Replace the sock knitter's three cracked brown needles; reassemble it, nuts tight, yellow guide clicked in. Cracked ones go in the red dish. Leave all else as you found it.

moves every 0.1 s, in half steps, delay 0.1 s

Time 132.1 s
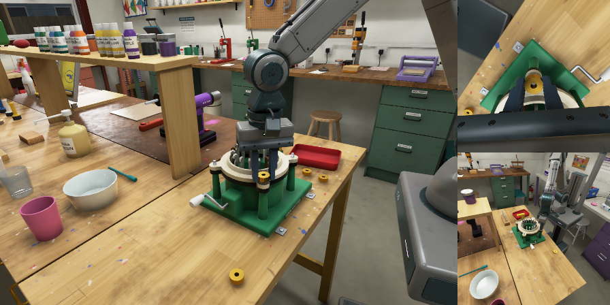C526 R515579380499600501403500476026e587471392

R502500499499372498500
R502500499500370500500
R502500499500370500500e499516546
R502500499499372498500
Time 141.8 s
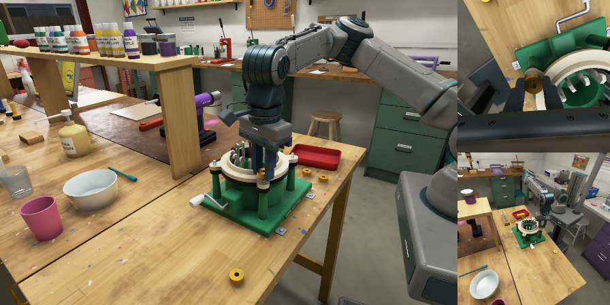C526 R515578380500600501440499580026e577515443

hold
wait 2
R501500497
hold
hold
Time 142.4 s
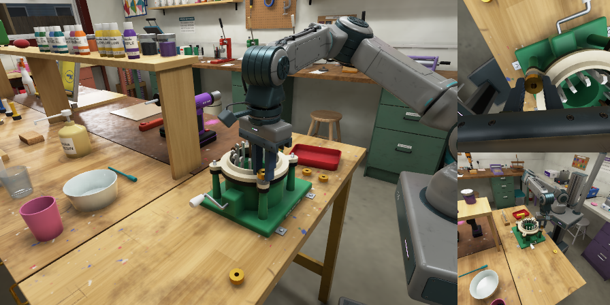C526 R515578380500600501441499580026e577515443

R500500500
hold
R500498500
R500484500
R501470497498504501500
R497466488500520500500
R493474475500542500500
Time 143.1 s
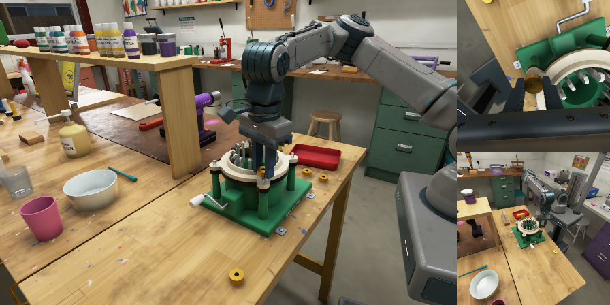C526 R516575380500600501441499581026e577514442

R485500452500572500500e478466459
R481526436500598500500e465468450
R480544430500612500500e458468440
R479548428501616502500e458468433
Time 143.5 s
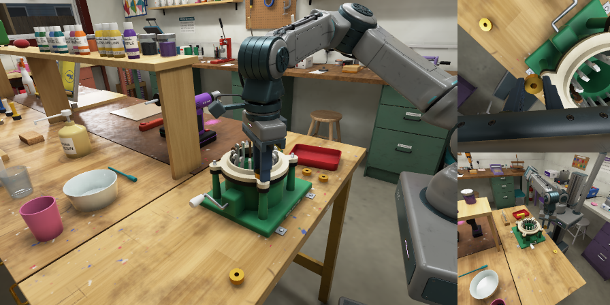C526 R514574373500600501474499596026e573507435

R482558429501616502500e454478430
R479570433500610500500e451490432
R484588448498588501500e450510445
R490598463498562501500e453524462
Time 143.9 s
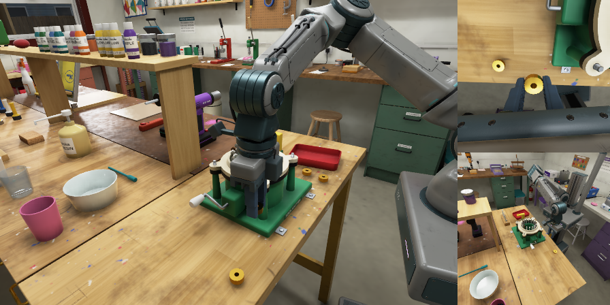C526 R509587357500600501558499581026e564503421

R496596482500534500500e460534478
R498584490500516500500e467536488
R500562496e477530497
R502540499
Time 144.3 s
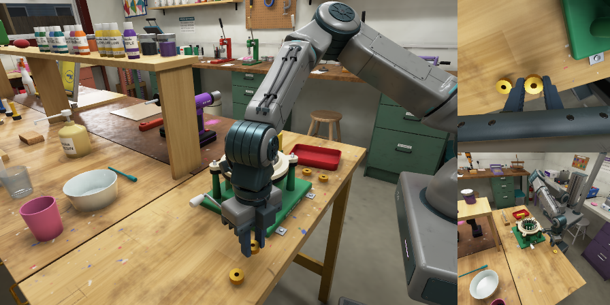C526 R507606352501600501580499560026e555509415

R501518502
hold
hold
hold
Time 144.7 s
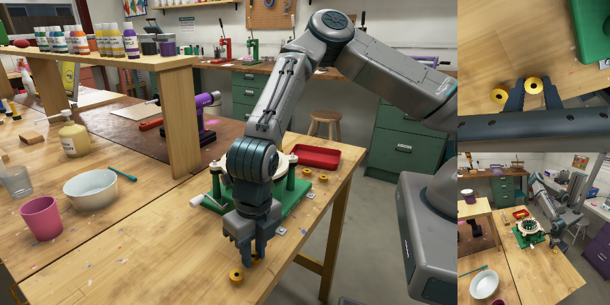C526 R507611352500600501580499560026e553512415

R500502500500500500512
hold
R500500500
hold
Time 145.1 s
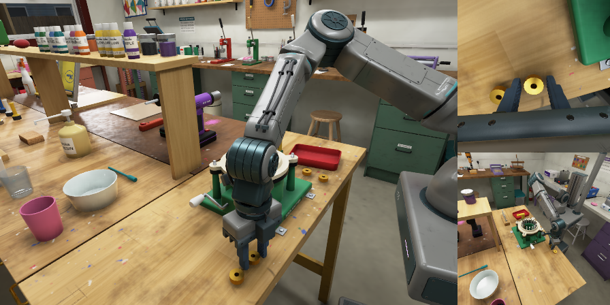C526 R507611352500600501580499560038e553512415

R500496500
R500480500
R501458502
R501422508500504500500
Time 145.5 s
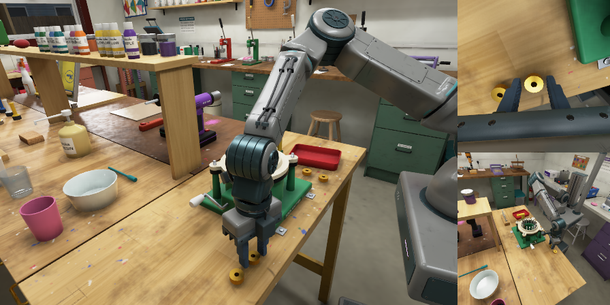C526 R507609352500600501580499560038e553511415

R505396517500510500500e547448512
R510384537500520500500e564440522
R519390557500530500500e577438527
R524404579500542500500e590438531
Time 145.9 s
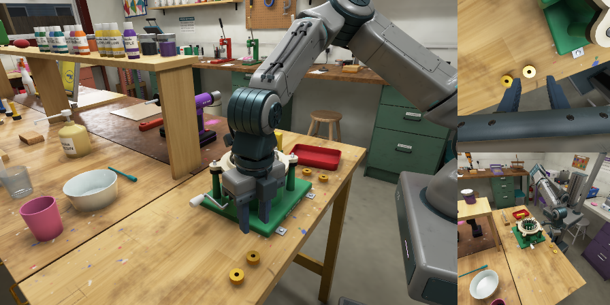C526 R509588357500600501586500552038e562501417

R527420593500548500500e594446531
R526440594500548500500
R523460584499542498500
R515494555501528497500
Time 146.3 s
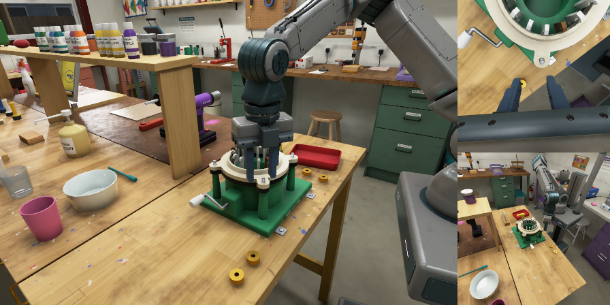C526 R514573375499600500598501522038e581490423

R508520527502514499500
R501524508500506500500
R501510502500502500500
hold
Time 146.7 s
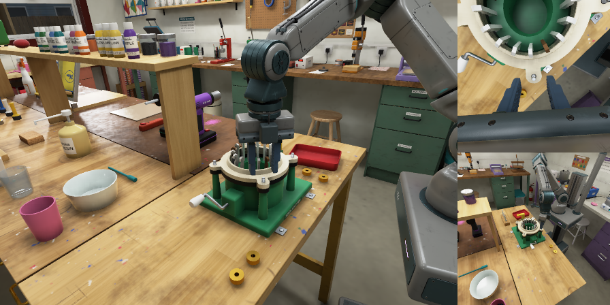C526 R515575380500600500599500512038e586488425

hold
hold
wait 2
R498500501
hold
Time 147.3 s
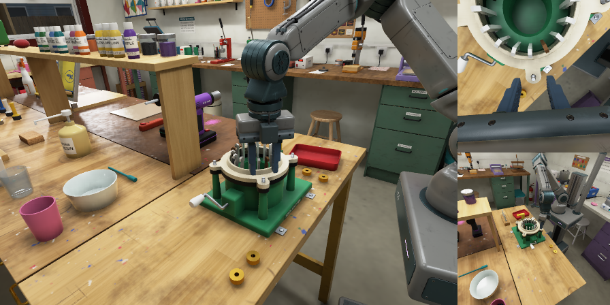C526 R516575380500600501599500512038e586488425

R499500503
hold
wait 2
R500512500
R500526500
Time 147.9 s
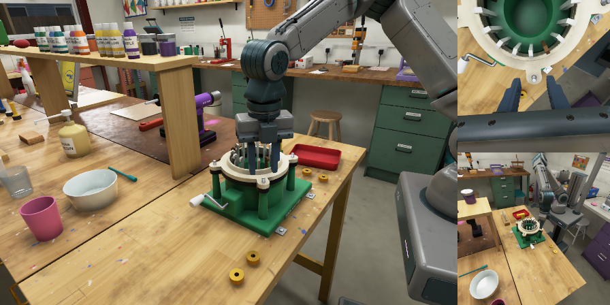C526 R515575381500600501599500512038e586488425

R502536499
R500538500
R500536500
R500532500e486516508
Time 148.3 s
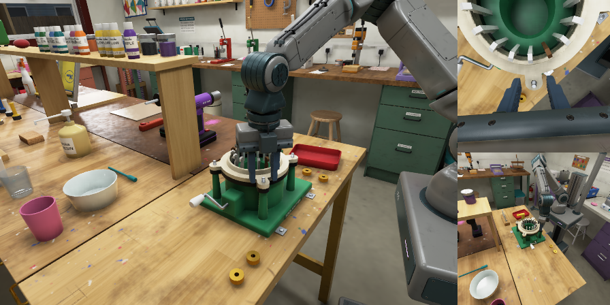C526 R515582381500600501599500512038e583490426

R500520500
hold
hold
R500500500500500500462
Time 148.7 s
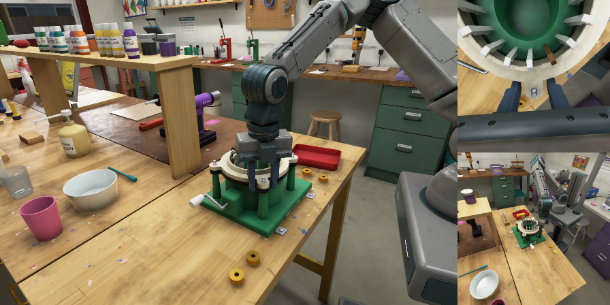C526 R515586381500600501599500512038e581492427

R500500500
hold
hold
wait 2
R500484500
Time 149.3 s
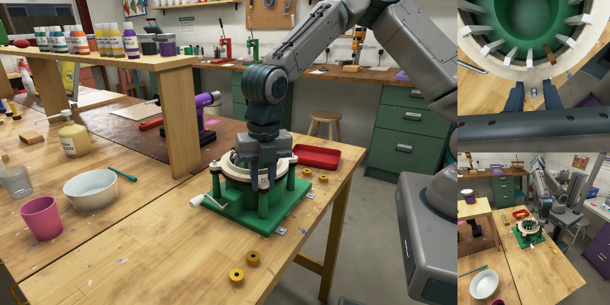C526 R515586381500600501599500512026e581492427

R500468500
R500452500
R500444500
R500442500
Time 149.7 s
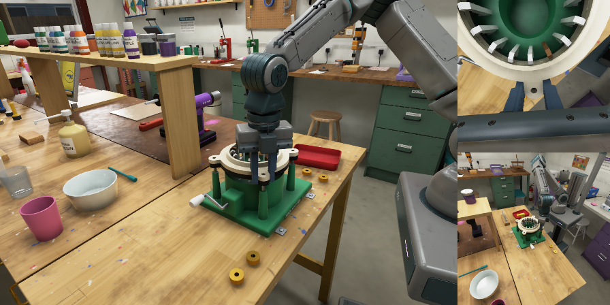C526 R515580381500600500599500512026e584490426

R500442500
R494432496e515484489
R485426485
R459442461
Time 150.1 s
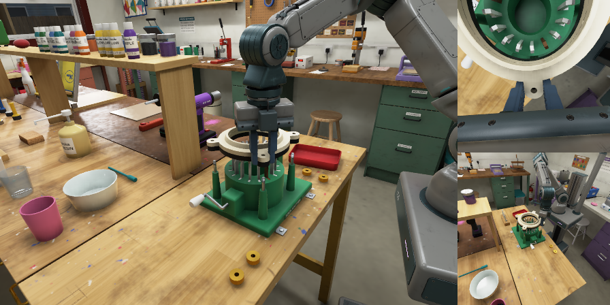C526 R515567380500600500599500512026e588487424

R433470437
R413502420
R406520415e393544444
R408528414e393554440
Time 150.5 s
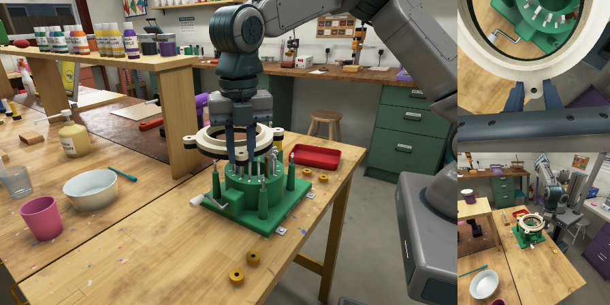C526 R501562367501600500599499512026e576488417

R406530415
R405530413
R405530413
R408534414
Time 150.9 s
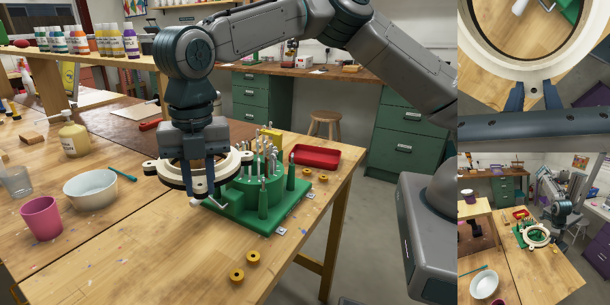C526 R482568350501600500599499512026e555500403

R412540418e426578401
R420556428
R432574440
R450592456
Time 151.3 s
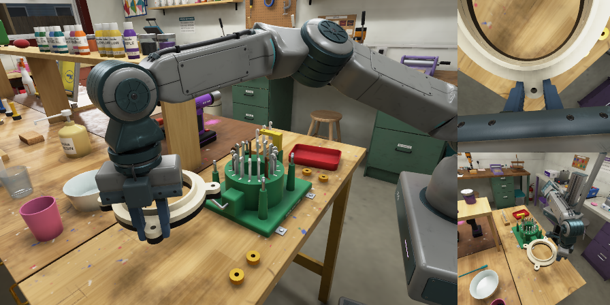C526 R465578334501600500599499513026e540515384

R466600471
R482604488
R493598499
R499578503e489540505
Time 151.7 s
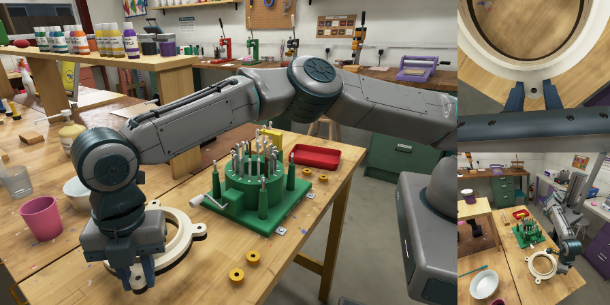C526 R458598328500600499599500513026e534529374

R501554502
R500534500
R501524502
R501514502
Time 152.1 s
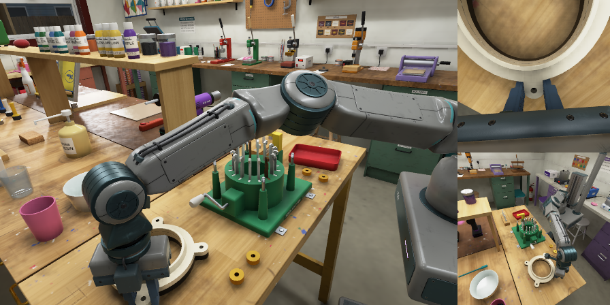C526 R458609328500600499599500512026e532536375

R501506502
hold
hold
hold
R500500500500500500512
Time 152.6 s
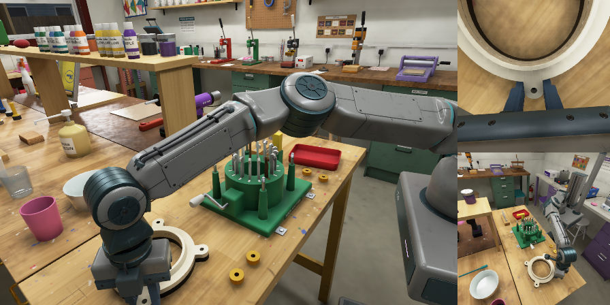C526 R458610328500600500599500512026e532537374

hold
hold
hold
R501490502
R501474502
